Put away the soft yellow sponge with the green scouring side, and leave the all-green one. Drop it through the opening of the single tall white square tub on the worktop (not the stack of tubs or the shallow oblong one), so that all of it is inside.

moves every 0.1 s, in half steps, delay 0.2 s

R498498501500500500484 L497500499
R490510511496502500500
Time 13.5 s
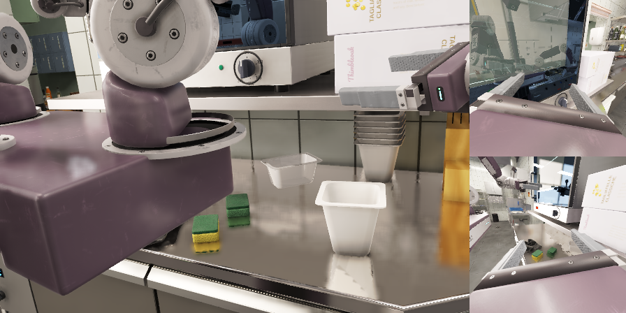C517 R548523401444507583578471555110e546469346 L470481488588507547543526414110e405430413

R478528530491504500500
R465544549485504500500 L496498502
R456560564478506501500
R449568571476508500500
R447570572473508499500
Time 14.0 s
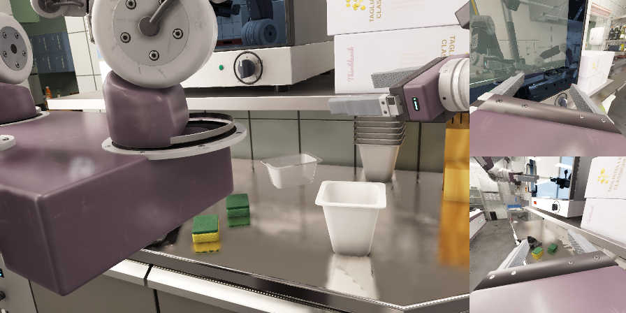C517 R542532410447515583580478555094e545468352 L470481488588507547543526414110e405430413

R447570572473510499500
R446570570472510497500
R444572569472510497500
R444572569472510497500
R443572568473510499500
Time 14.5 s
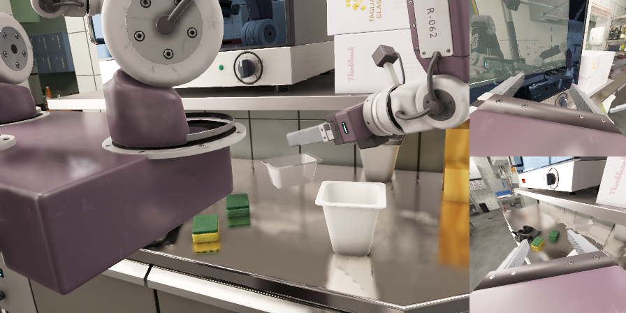C517 R530549428453532582584489553094e543467365 L470481488588507547544526414110e405430413

R441570564471510500500
R438570563471510498500
R437570559472512497500
R434570558472512495500
R433570556473512494500
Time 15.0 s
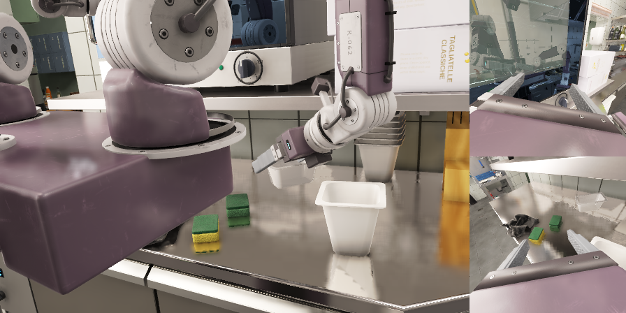C517 R514568445459552575588501547094e535469386 L470481488588507547544526414110e405430413

R432570553473514494500
R431568551473514494500
R428566550475514494500
R425566547477516493500
R425564543477516493500
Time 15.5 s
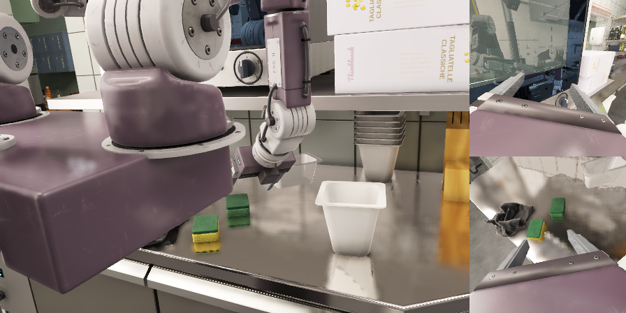C517 R496587460470571563593508536094e516475408 L470481488588507547544526414110e405430413

R426562540480516494500
R432554533481514493500
R440546527484512494500
R453534521487510495500
R465526516490508498500
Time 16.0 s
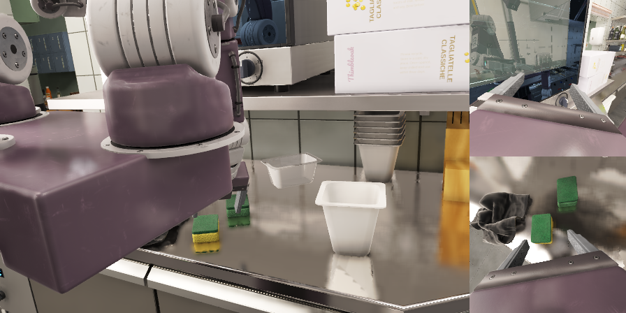C517 R478604470482584551597508522094e491484419 L470481489588507547544526414110e405430413

R479514507
hold
hold
R502498499
hold
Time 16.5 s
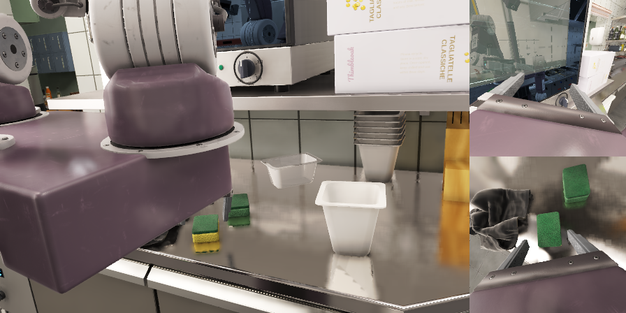C517 R471609473485587547598507517094e481490421 L470481488588507547543526414110e405430413

R500502500499500498500
R501518508
R503532516
R505534520
R503530516
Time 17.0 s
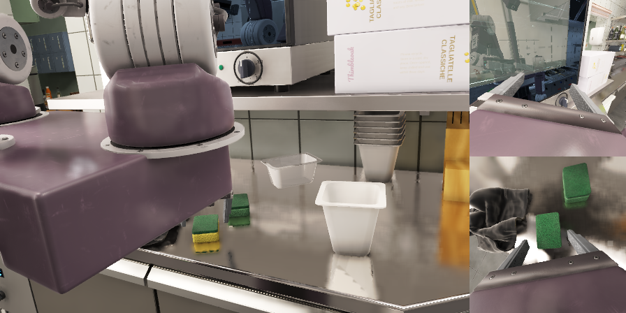C517 R471612475486587546598507517094e481491421 L470481488588507547543526414110e405430413

R501522513
R499514507
R499508503
hold
hold
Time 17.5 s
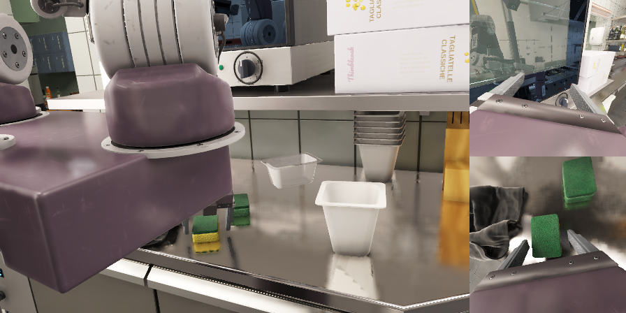C517 R471619479486587546598507517094e481500422 L470481489588507547543526414110e405430413

R501496497502500499460
R501496497502500499460
R501498497500500500462
hold
R505496496
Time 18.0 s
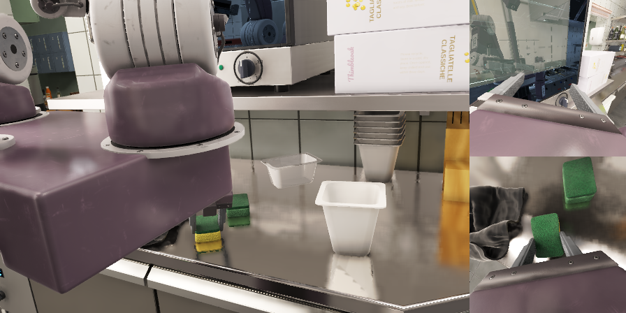C517 R471619479486587547598506517050e481501422 L470481488588507547543526414110e405430413

R517482494500502500500
R533466491500504500500
R548454489498506501500
R553450487498506501500
R549456487500506500500
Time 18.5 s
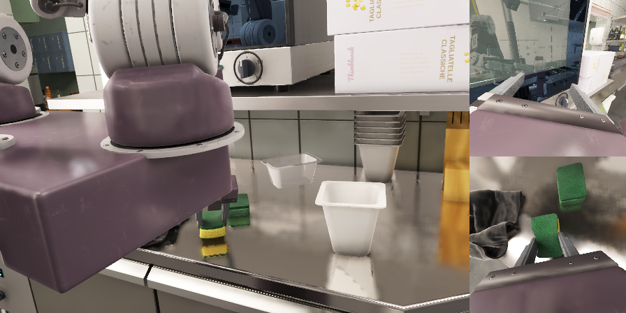C517 R478613478487587547599507515050e485494421 L470481489588507547543526414110e405430413

R538468487500504500500
R521482493
R507494497
hold
hold
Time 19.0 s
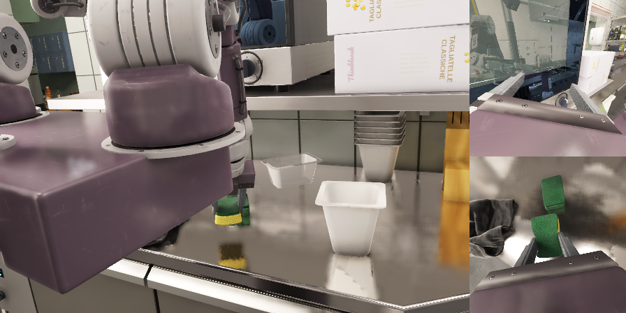C517 R486606476488588547599507512050e491487420 L470481488588507547543526414110e405430413

hold
hold
R500496496
hold
hold
R505496496500502500500
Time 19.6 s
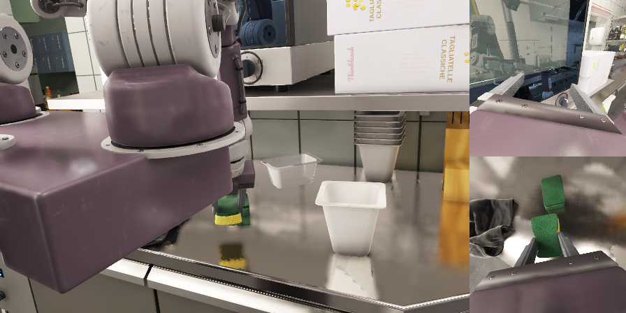C517 R486606476488588547599507512050e491487420 L470481488588507547543526414110e405430413

R526482490500504500500
R552466483499506498500
R574454473499510498500
R584450468499512498500
R588448467499512498500
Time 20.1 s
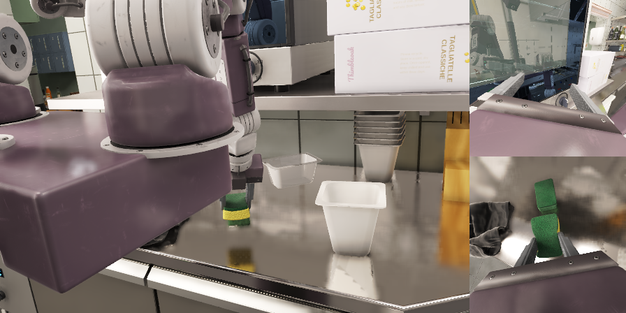C517 R495600473491588547600506507050e496481417 L470481489588507547543526414110e405430413

R590448466499512498500
R589448464501512497500
R588450462501512497500
R587452460501512497500
R587454460500512496500
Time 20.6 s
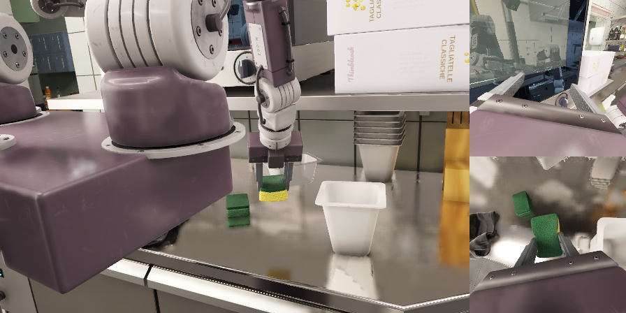C517 R519586464498588548600505496050e509469408 L470481488588507546543526414110e405430413

R587458459502512495500
R584464458502512495500
R579476460500512496500
R572490465498512496500
R563504469498510496500
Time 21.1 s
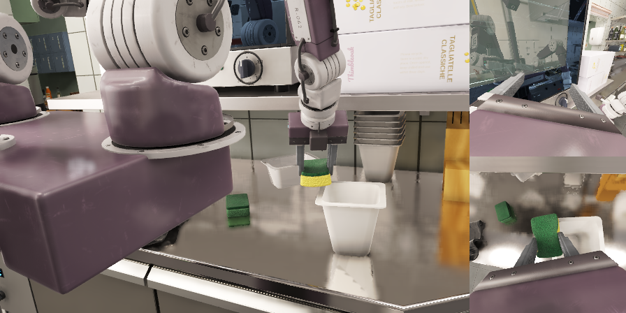C517 R539577455505587549599502487050e517462399 L470481488588507546543526414110e405430413

R554514473497508499500
R539522480497506499500
R529524487497506499500
R520522491
R512516492497502499500
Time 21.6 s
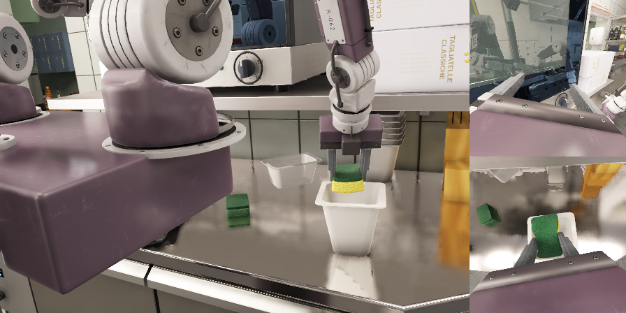C517 R554581448509588547598500479050e525464394 L470481488588507547543526414110e405430413

R505508496
hold
hold
hold
hold
hold
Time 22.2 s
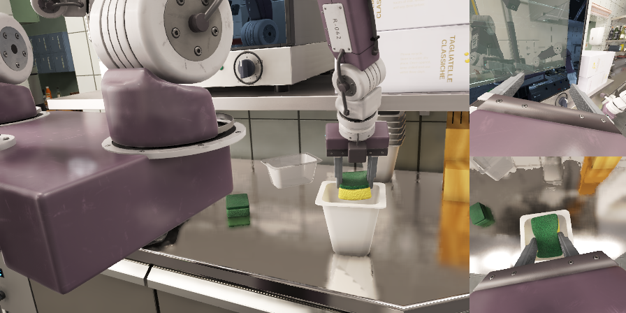C517 R556584447510589545598500478050e527468394 L470481488588507547543526414110e405430413

R497498499
hold
R497498499
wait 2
R499498498502500499535
hold
R499498498500500500500
hold
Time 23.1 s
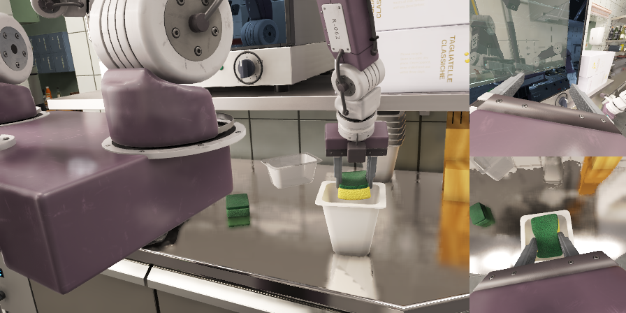C517 R556584448511588546598500478050e527468395 L470481488588507547543526414110e405430413

hold
hold
R495490489499498498500
R493478475498496496500
R488470448497494497500
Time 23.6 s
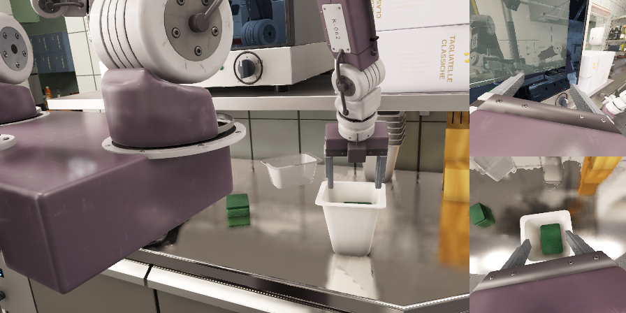C517 R556584447511588546598500478085e527467394 L470481488588507547543526414110e405430413

R480472421493496499500
R475478406490500502525
R476486403489502505500
R477494414492504506500
R479498430492506506500
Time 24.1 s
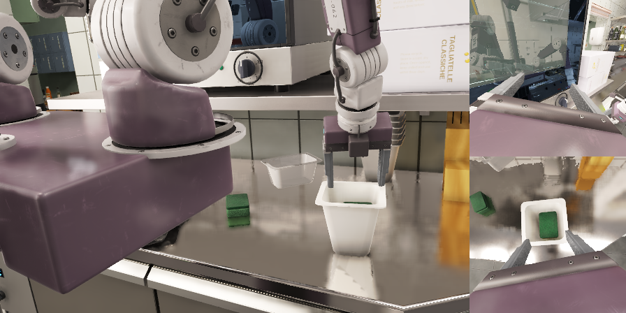C517 R552577430510591541598498481105e526456385 L470481488588507547543526414110e405430413

R485500452
R492500477
hold
hold
hold
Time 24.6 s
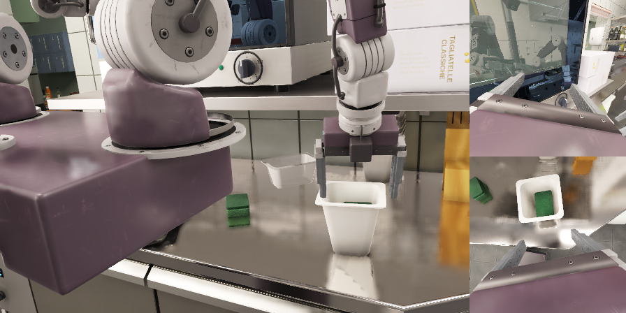C517 R549576418509592537597500478110e526453380 L470481488588507547543526414110e405430413

hold
hold
hold
hold
hold
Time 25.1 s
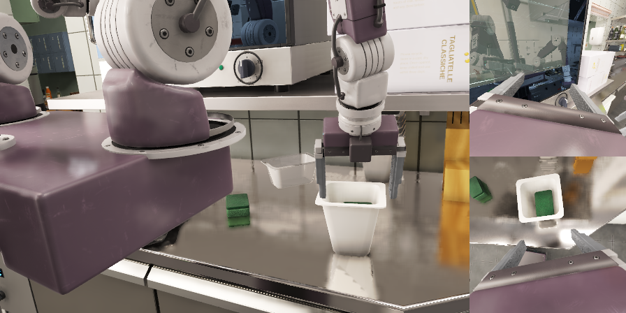C517 R549577418509593537598500478110e526453381 L470481488588507547543526414110e405430413

hold
hold
hold
hold
hold
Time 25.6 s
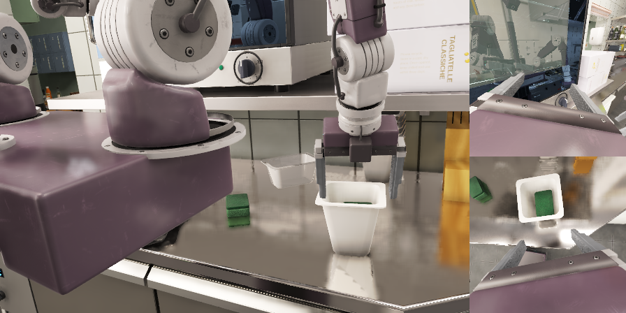C517 R549577418509593537598500478110e526453381 L470481488588507547543526414110e405430413

done
